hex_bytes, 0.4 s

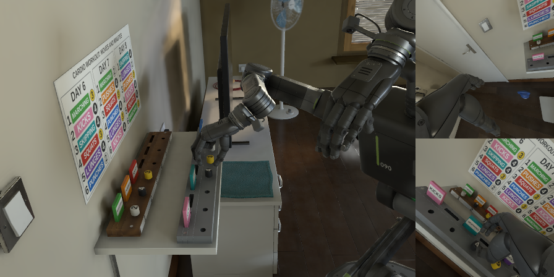R -36 565 945, -27 96 -3, -96 -27 -10, 31, tips 15 24 124, 24 70 125, 6 70 126, -10 40 66, -22 39 60. L 224 322 596, 0 100 0, 85 0 52, 96, tips 15 12 123, 21 -106 124, 4 -106 125, -13 -107 122, -28 -104 102. Base. Camera 1501, -3 46 89, 100 7 0

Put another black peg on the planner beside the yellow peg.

8027D3875800800800ACC800800800800800800800800800800800800800800800800800800800800800000800800800800800800800800800800800800800800800800800800
